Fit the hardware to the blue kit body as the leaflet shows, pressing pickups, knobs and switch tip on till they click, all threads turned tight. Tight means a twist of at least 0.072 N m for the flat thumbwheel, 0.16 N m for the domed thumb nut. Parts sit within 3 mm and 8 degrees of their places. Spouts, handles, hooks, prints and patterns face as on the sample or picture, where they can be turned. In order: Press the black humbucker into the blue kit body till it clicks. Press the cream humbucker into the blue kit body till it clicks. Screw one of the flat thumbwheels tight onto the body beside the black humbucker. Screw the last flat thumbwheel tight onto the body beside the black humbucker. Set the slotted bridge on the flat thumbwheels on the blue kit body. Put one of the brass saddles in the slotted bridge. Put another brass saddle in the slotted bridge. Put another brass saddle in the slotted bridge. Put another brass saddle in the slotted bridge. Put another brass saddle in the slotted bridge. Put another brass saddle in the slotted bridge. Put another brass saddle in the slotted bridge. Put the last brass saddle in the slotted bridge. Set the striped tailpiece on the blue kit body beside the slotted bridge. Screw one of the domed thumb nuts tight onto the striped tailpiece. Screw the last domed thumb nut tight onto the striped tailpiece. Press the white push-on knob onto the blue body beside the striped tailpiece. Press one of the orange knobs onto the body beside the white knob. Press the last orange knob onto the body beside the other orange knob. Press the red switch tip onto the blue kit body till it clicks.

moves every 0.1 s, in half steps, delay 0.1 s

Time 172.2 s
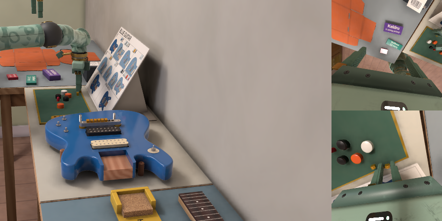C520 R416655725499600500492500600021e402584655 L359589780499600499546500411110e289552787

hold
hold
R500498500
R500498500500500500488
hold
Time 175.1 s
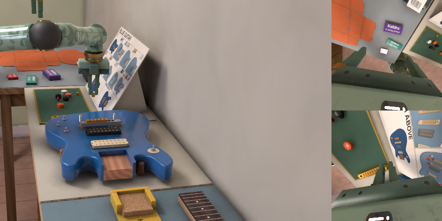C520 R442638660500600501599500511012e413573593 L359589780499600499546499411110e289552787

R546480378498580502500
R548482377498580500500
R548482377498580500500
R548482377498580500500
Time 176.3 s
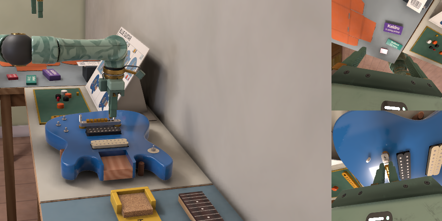C520 R466636602500600501531501405012e402578566 L359589780499600499546500411110e289552787

hold
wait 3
R500500500
hold
hold
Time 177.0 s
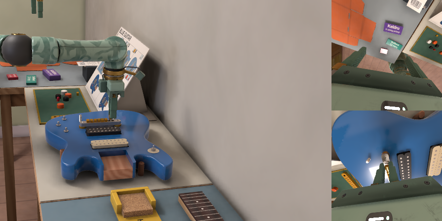C520 R466636602500600501531501405012e402578566 L359589780499600499546500411110e289552787

hold
R496504500500502500500
R494508499
R496508498
R496506498
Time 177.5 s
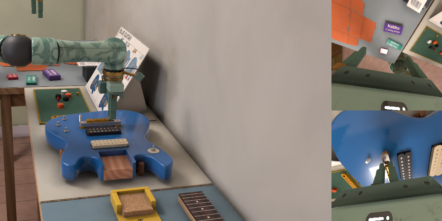C520 R465637602500600501530501405012e402579566 L359589780499600499546500411110e289552787

hold
R498504500
R500506500
R500506500
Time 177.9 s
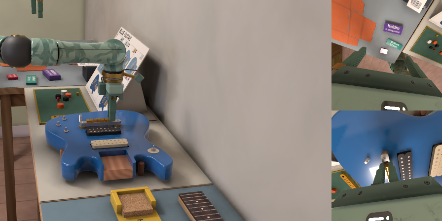C520 R465638602500600501530501405012e401579566 L359589780499600499546500411110e289552787

R498502500500500498500
hold
hold
hold
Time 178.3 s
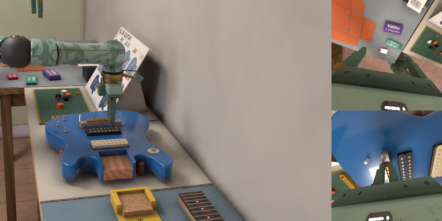C520 R465639602501600501530501405012e401579565 L359589780499600499546500411110e289552787

R500500500500500500510
R500500500500500500505
hold
hold
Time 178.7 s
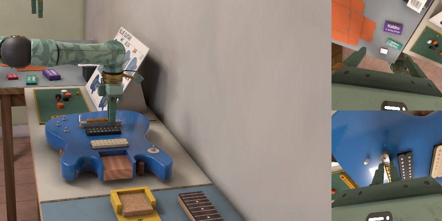C520 R465639602501600501530501405017e401579565 L359589780499600499546500411110e289552787

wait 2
R500488500
R498476504500496500500
R487466523500480500500
R476468550500460500504
R464482585500436500500
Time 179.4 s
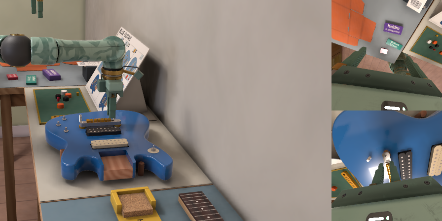C520 R464635604501600501535501406017e401578566 L359589780499600499546500411110e289552787

R453498609500418500500
R446506623500408502500
R444510624500406502500e528482554
R444514624500406500500
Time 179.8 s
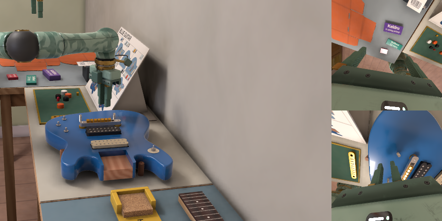C520 R455633624501600500578500438021e405576571 L359589780499600499546500411110e289552787

R446512625502406500500
R446512625502406500500
R446514625500406500500
R446514625500406500500
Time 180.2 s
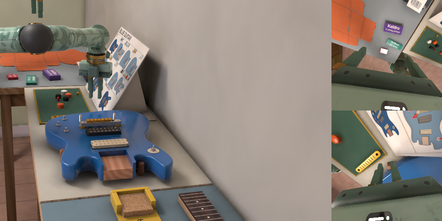C520 R442637653501600500600499509021e412572590 L359589780499600499546500411110e289552787

R446512625502406502500
R446512625502406502500
R446512625502406500500
R448514625502406500500
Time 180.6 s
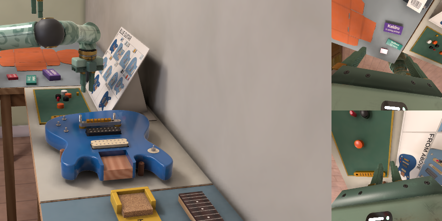C520 R430640679500600499571501570021e415572612 L359589780499600499546500411110e289552787

R448512625502406500500
R448516621502410500500
R453520611502416500500
R464530586502430500500
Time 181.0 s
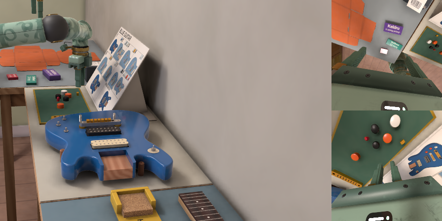C520 R421643701500600500521500598021e412573630 L359589780499600499546500411110e289552787

R475536558502446500500
R489532529502468498500
R497522510500484498500
R502510500
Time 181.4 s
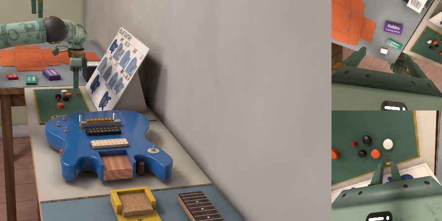C520 R414649715500600500480500598021e408578644 L359589780499600499546500411110e289552787

hold
hold
hold
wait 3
R498506500502504500500
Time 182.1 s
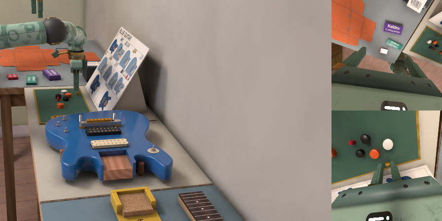C520 R415651715500600500478500598021e408578644 L359589780499600499546500411110e289552787

R498514500502508502500
R498520500502508502500
R500520500
R500516500
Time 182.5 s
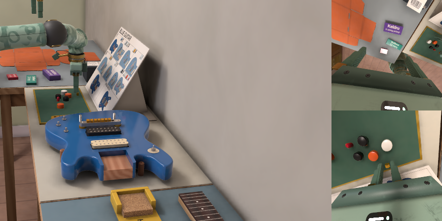C520 R415654715499600501483499599021e408580644 L359589780499600499546500411110e289552787

R500510500
R498504500
hold
hold
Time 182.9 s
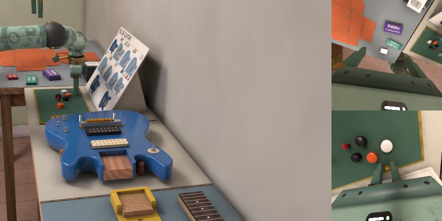C520 R415656715499600501483499599021e408582644 L359589780499600499546500411110e289552787

R500498500500500500488
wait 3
R500500498500500500497
R500500498500500500497
R500500500500500500505
hold
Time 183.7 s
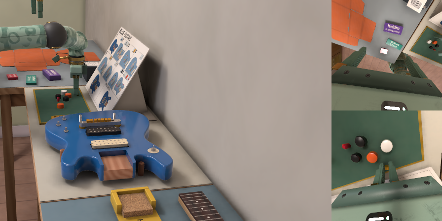C520 R415656715499600501483499599012e408582644 L359589780499600499546500411110e289552787

R498500500
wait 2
R500486498
R501472494500504500500
R511458477500522500500
R520454450500542500500
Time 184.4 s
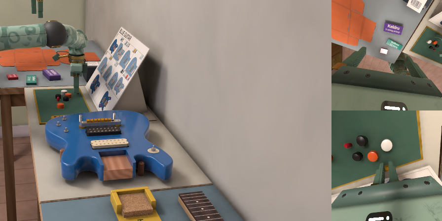C520 R415652714499600501485499599012e409579642 L359589780499600499546500411110e289552787

R538456418500566500500
R549466391500582500500
R554474377498590502500
R556478376498592502500
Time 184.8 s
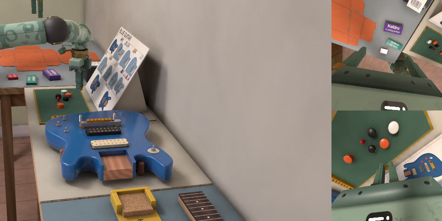C520 R422645700500600501526499597012e413575628 L359589780499600499546499411110e289552787

R556480376498594502500
R556480376498594500500
R557480374498592500500
R556480376498592500500
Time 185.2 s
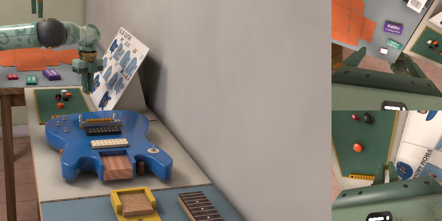C520 R434641674500600501580499560012e415573605 L359589780499600499546499411110e289552787

R556480376500592500500
R556480376500592500500
R558478376498592500500
R556480376498592502500
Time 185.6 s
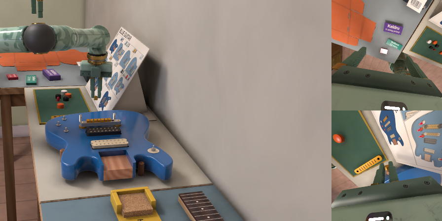C520 R447637649500600502600500498012e410574585 L359589780499600499546499411110e289552787

R556480378498592500500
R556480378498592500500
R556484382498588500500
R553490389498582500500
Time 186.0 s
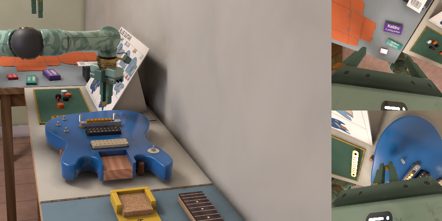C520 R459632623500600501577501437012e405575573 L359589780499600499546500411110e289552787

R542506410498568498500
R529520437498552498500
R516524466500532500500
R505520489500516500500
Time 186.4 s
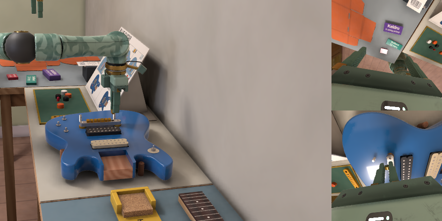C520 R468633605501600501537501407012e403577569 L359589780499600499546500411110e289552787

R500510500
hold
hold
hold
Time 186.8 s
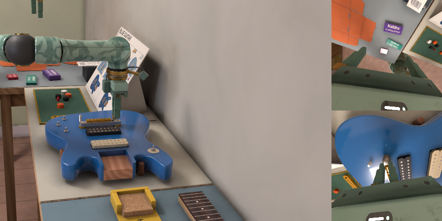C520 R468636603501600501531501405012e403578569 L359589780499600499546500411110e289552787

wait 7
R496504500
R494508499500502498500
R494508499
R496506500500500500500
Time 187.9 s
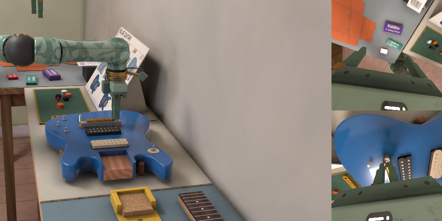C520 R468637603501600501530501405012e403579568 L359589780499600499546500411110e289552787

hold
R498504500
R498508498
R498510498
hold
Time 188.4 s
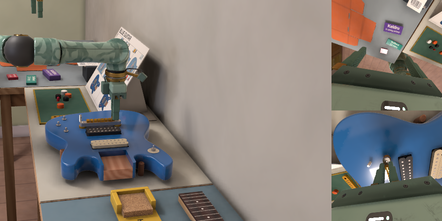C520 R468638603501600501530501405012e403579568 L359589780499600499546500411110e289552787

hold
R498504498
R500500498
R502494500
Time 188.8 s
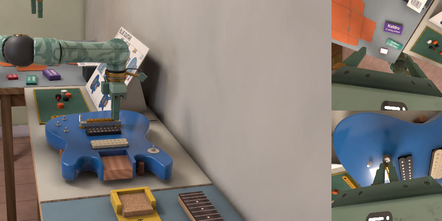C520 R468638603501600501530501405012e403579568 L359589780499600499546500411110e289552787

R504488502
hold
R502494500
hold
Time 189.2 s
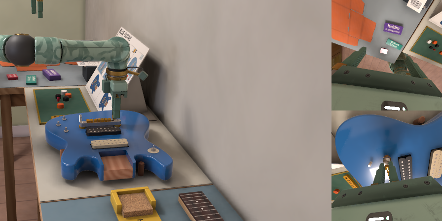C520 R468636604501600501530501405012e403578569 L359589780499600499546500411110e289552787

hold
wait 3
R496504500
R494508497
R492508497
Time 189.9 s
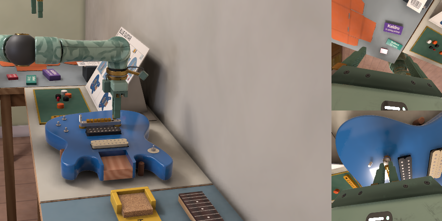C520 R468637604501600501530501405012e403578569 L359589780499600499546500411110e289552787

R494504497
R496504500
R498504500
R500506500
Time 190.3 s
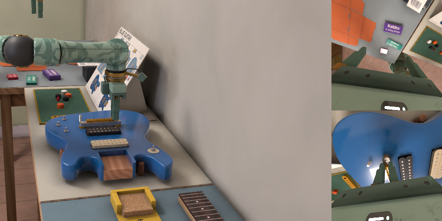C520 R468638603501600501530501405012e403579568 L359589780499600499546500411110e289552787

R500508500
hold
hold
R498500500502500500510
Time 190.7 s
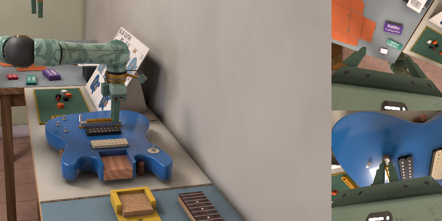C520 R468639603501600501530501405012e403579568 L359589780499600499546500411110e289552787

R498500500502500500505
hold
hold
hold
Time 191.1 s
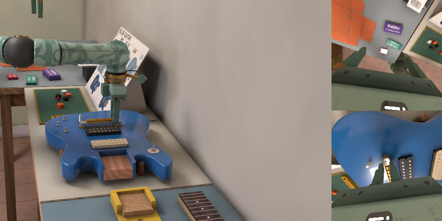C520 R468639603501600502530501405017e403580568 L359589780499600499546500411110e289552787

hold
R500488500
R496476504
R482466518
R464466534500498500517
R439480559e489486487
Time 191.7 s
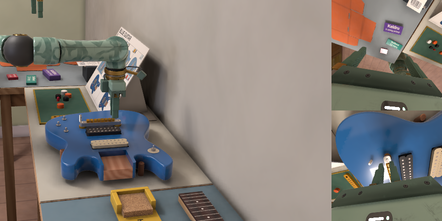C520 R466635605501600502530501405017e402578567 L359589780499600499546500411110e289552787

R419502579500496500500
R407516588500496502500
R405524590500496502500
R405524592500496502500
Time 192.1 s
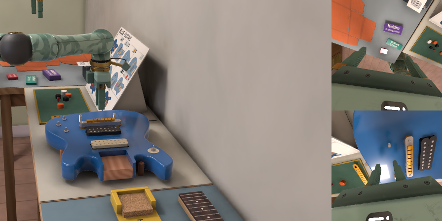C520 R451634619502600501532501405034e401577565 L359589780499600499546500411110e289552787

R405526592500496502500
R412532587500496502500
R419540577
R439546558502498502500
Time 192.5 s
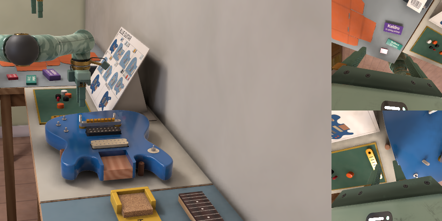C520 R430641639501600500535500406034e405579572 L359589780499600499546500411110e289552787

R461550538502498502500
R482542518
R493526505e503504506
R498510500
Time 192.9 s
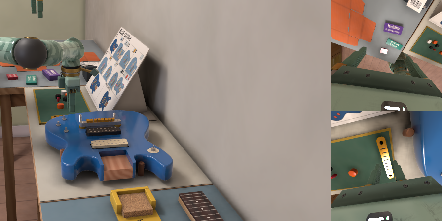C520 R423649646500600500536500407034e408582575 L359589780499600499546500411110e289552787

R498502500
R498500500500498500500
hold
hold
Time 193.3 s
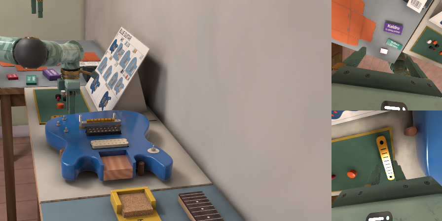C520 R423651646500600501537501407034e408582576 L359589780499600499546500411110e289552787

hold
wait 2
R500508500
R500518500
R498524500500500498500
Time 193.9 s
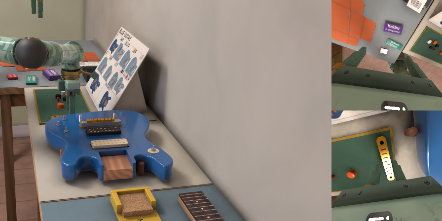C520 R423653646500600501537500407034e408583576 L359589780499600499546500411110e289552787

R498524498
R500520498
R500512500
R500504500
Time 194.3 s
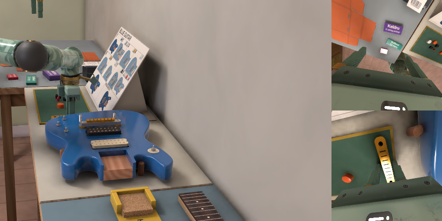C520 R423657646501600501537500407034e408584576 L359589780499600499546500411110e289552787

hold
R498500500500500500484
hold
hold
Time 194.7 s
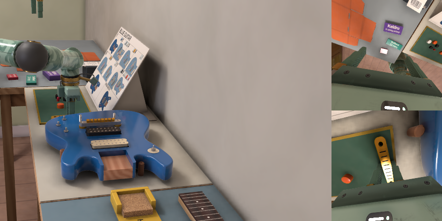C520 R423657646501600501537500407023e408585576 L359589780499600499546500411110e289552787

hold
hold
R500500498500500500493
R500500498500500500504
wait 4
R500486500
R500470498
R507448491500502500500
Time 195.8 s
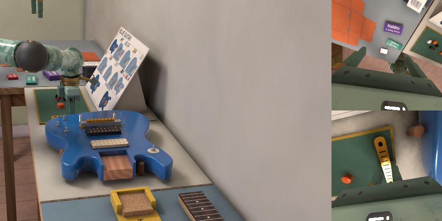C520 R423656646501600501537500407023e408584576 L359589780499600499546500411110e289552787

R517432478
R539424454500504500500
R560426428500504500500
R572436412500504500500
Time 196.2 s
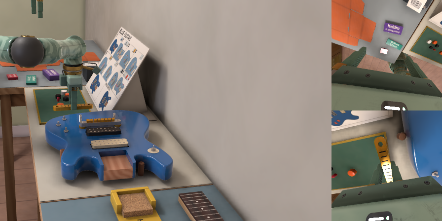C520 R427644641501600501536500407023e405580572 L359589780499600499546500411110e289552787

R577448406500504500500
R577458406500504500500
R572470412500504500500
R556496430
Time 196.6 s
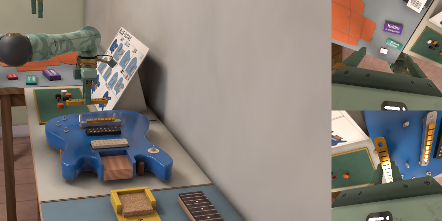C520 R443633623500600502533502406023e399577563 L359589780499600499546500411110e289552787

R538522452498502498500
R519530474498502498500
R507522491
hold
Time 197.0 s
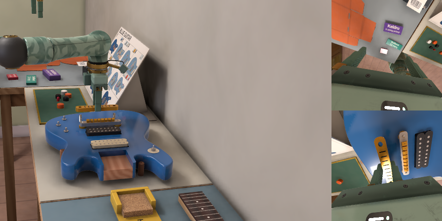C520 R452635612501600502531501405023e398579561 L359589780499600499546500411110e289552787

hold
R498498500
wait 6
R500500500
R500502500
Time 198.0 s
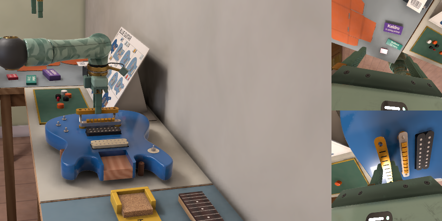C520 R452636612501600501531501405023e398579561 L359589780499600499546500411110e289552787

R500504500
R498506500
R498506500
R498508500
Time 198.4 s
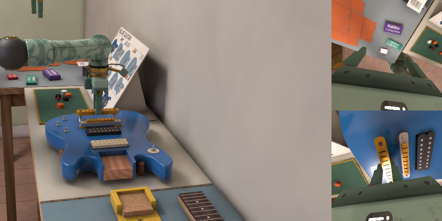C520 R452637612501600501531501405023e398580561 L359589780499600499546500411110e289552787

R500508500
R500508500
R498508500
R498508500
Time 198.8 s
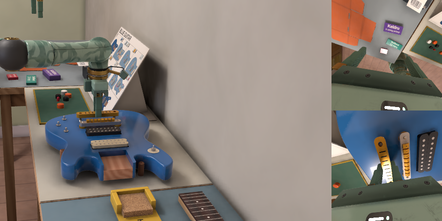C520 R452640612501600501531501405023e398580561 L359589780499600499546500411110e289552787

R498510498
R500508500
R498508500
R498508500
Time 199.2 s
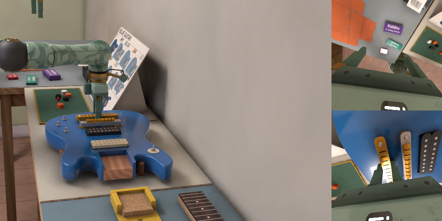C520 R452642612501600501531501405023e398581561 L359589780499600499546500411110e289552787

R498506498
R500502500
hold
hold
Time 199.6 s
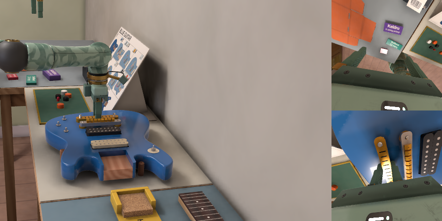C520 R452643612501600501531501405023e398582561 L359589780499600499546500411110e289552787

hold
R498500498500500500510
R498498500500500500508
hold
